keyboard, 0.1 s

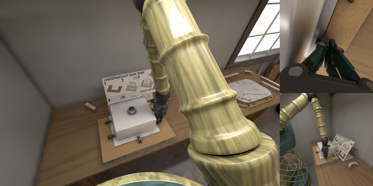R 131 688 509, 0 100 0, 90 0 43, 3. Base. Head -19 41. Camera 1609, 0 66 75, 100 0 0

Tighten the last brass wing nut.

> x3
